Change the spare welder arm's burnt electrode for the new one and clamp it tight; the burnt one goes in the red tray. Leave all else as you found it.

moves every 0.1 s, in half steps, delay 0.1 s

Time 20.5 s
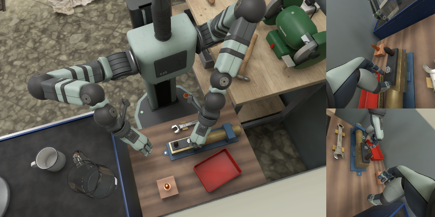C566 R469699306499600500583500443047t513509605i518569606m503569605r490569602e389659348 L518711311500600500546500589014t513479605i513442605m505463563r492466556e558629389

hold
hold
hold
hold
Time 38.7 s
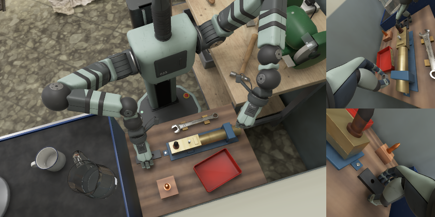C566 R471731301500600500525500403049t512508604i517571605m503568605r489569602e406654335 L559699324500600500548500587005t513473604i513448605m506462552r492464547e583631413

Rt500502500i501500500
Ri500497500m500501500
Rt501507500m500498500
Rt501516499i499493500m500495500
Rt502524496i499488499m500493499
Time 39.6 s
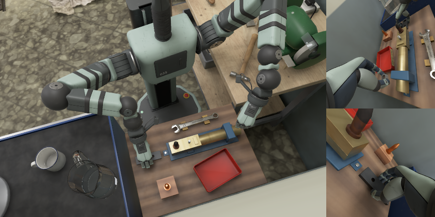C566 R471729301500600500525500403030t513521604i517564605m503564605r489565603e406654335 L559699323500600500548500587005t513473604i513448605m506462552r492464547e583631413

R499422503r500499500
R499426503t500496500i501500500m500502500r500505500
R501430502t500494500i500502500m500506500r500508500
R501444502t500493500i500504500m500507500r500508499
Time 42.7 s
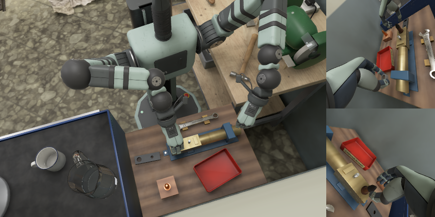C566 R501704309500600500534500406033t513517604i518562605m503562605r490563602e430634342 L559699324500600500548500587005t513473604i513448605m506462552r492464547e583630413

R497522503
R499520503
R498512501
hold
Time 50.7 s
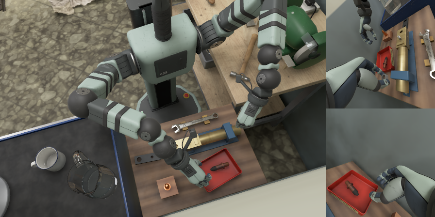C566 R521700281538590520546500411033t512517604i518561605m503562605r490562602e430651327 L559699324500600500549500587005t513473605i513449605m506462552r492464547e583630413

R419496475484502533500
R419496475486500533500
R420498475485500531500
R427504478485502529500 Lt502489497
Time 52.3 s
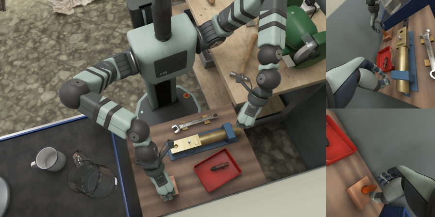C566 R491711271500600500545500411033t512516604i518561605m503562605r490562602e425646332 L559699324500600500548500587005t514473605i513449605m506462552r492464547e583630413

R499524503
R499522503
R499514503
hold
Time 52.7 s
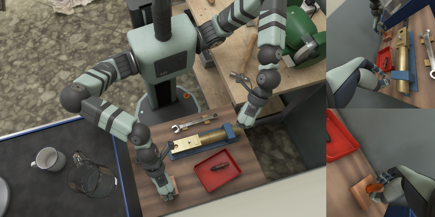C566 R491716272500600500545500411033t512516604i518561605m503562605r490562602e424649330 L559699324500600500548500587005t514473605i513449605m506462552r492464547e583631413

hold
Rt500502500i500499500m500498500r500499500
Rt500505500i500495500m500495500r500495500
Rt500509500i500492500m500492500r500492500
Rt500511500i500490500m500490500r500490500
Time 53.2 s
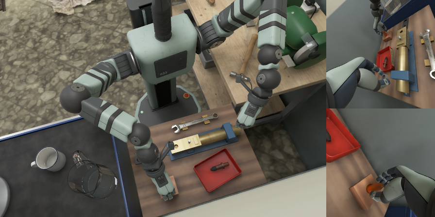C566 R491717272500600500545500411026t513520604i518559605m503559605r490559602e424649330 L559699324500600500548500587005t514473605i513449605m506462552r492464547e583631413

Rt500502500i500499500m500499500r500494500
Rt501507498i499496499m500498499r500495500
Rt501512496i499494498m500497498r500496500
Rt501515495i499491497m500494498r500496500
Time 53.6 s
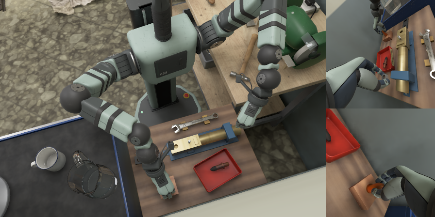C566 R491717272500600500545500411012t513528604i517552605m503553605r490550602e424649330 L559699324500600500548500587005t514473605i513449605m506462552r492464547e583631413

Rt501510497i500493498m500495499
hold
Rt500510497 Lt500489497
Rt500511496i500493498
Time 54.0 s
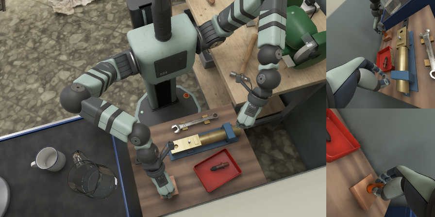C566 R491717272500600500545500411011t513529604i518551605m503552605r490548602e424649330 L559699324500600500548500587005t514473605i513449605m506462552r492464547e583631413

Rt500512496r500499500
R499496503m501495498
R499482503t501512496i499493498
R501464502m501494498
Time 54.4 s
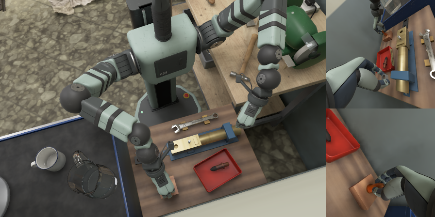C566 R491716272500600500545500411010t513529604i518551605m503552605r490547602e424649330 L559699324500600500548500587005t513473605i513449605m506462552r492464547e583631413

R501442502
R500430504
R502428514
R507436530
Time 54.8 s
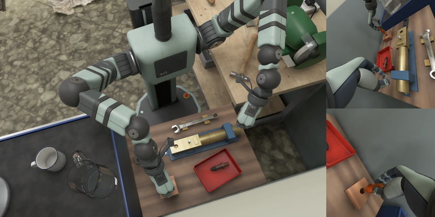C566 R492702273500600500545500411010t513529604i518550605m504552605r490547602e425643335 L559699324500600500549500587005t513473605i513449605m506462552r492464547e583631413

R514460560
R522484589
R525496603
R525498605e497482519
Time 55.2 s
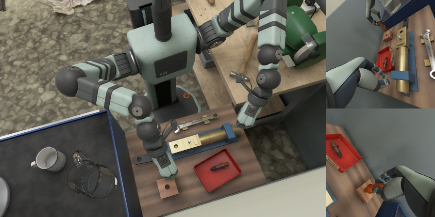C566 R495697286500600500545500411010t513529604i518550605m504552605r490547602e424639339 L559699324500600500548500587005t513473605i513449605m506462552r492464547e583631413

R525502603
R521506591
R515520561
R507534530
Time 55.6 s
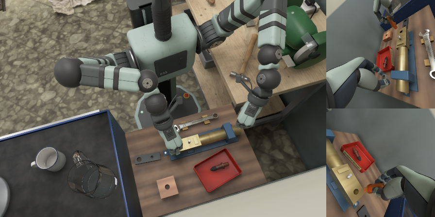C566 R500698307500600499545500411010t513529604i518550605m504552605r490547602e425634344 L559699324500600500549500587005t513473605i513449605m506462552r492464547e583630413

R502526510
R499508503
hold
hold
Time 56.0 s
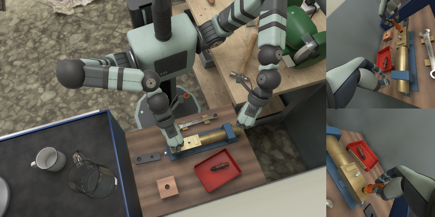C566 R500703309500600500545500411010t513529604i518550605m504552605r490547602e426634344 L559699323500600500549500587005t513473605i513449605m506462552r492464547e583630413

hold
hold
R502504504496500500500
R501508508492500501500
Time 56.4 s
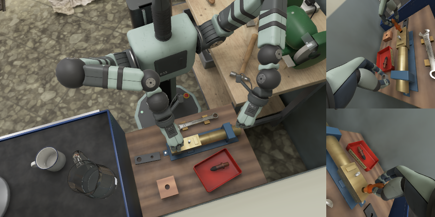C566 R500703309500600499545500411010t513529604i518550605m504552605r490547602e426634344 L559699324500600500548500587005t513473605i513449605m506462552r492464547e583630413

R501512508492500501500
R501514506
R499518503
R498518501
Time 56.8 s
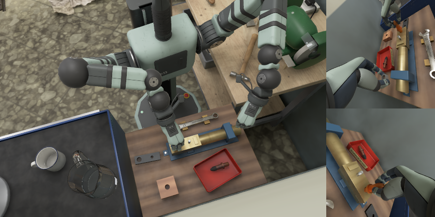C566 R501706310499600495545496411010t513529604i518550605m504552605r490547602e428634343 L559699324500600500548500587005t513473605i513449605m506462552r492464547e583630413

R498516501
R499516503t501509497i499495498m500495497
Rt500503499i500498499m500498499
Rt500499500i500501500m500501500
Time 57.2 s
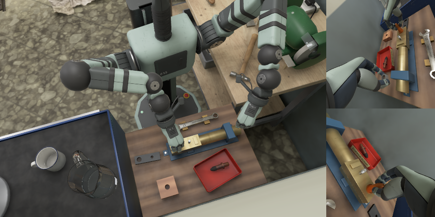C566 R501710310499600495545496411010t513528604i518551605m503552605r490547602e429635342 L559699324500600500548500587005t513473605i513449605m506462552r492464547e583630413

Rr500501500
Rt500499500i500501500m500501500r500502500
Ri500501500m500501500r500502500
Rt500497500i500503500m500503500r500504500
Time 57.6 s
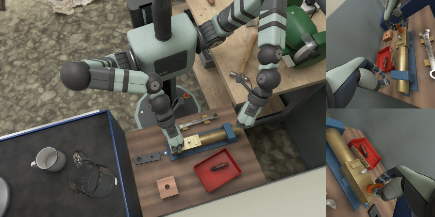C566 R501710310499600495545496411014t513527604i518552605m503554605r490548602e429635342 L559699324500600500549500587005t513473605i513449605m506462552r492464547e583630413

Rt500493500i500507500m500506500r500509500
Rt500491501i500508501m500507500r500510500
Rr500510500
Ri500503500
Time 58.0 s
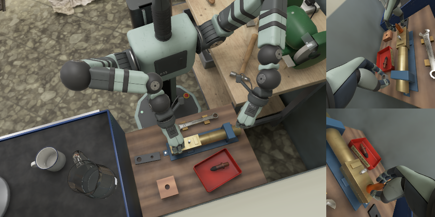C566 R501710310499600495545496411028t513520604i518560606m503561605r490557602e429635342 L559699324500600500548500587005t513473605i513449605m506462552r492464547e583630413

hold
hold
Ri500501500r500501500
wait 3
R498472501
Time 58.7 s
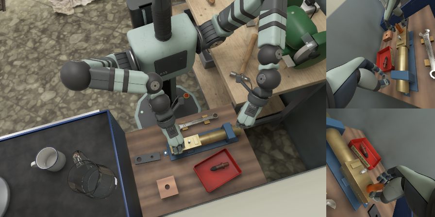C566 R501710310499600495545496411032t512517605i518562605m503562606r490562602e429635342 L559699324500600500548500587005t513473605i513449605m506462552r492464547e583630413

R496448500t500499500i500501500m500501500r500501500
R477448497502506499500t500495500i500504500m500504500r500504500
R456462491502512499500t500492500i500507500m500507500r500507500
R433480482502518499500e451512509
